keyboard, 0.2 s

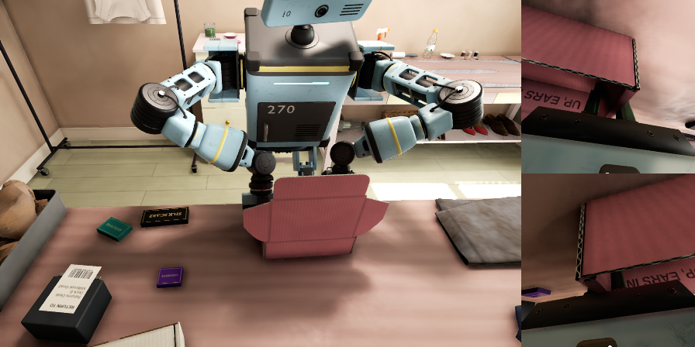R 15 663 576, 5 85 -52, 100 0 9, 10. L 247 648 609, 2 88 -48, 100 3 9, 23. Base. Camera 687, 1 61 79, 100 -1 0

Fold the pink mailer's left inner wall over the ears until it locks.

R> x1 L> a1 r6 w4 x10
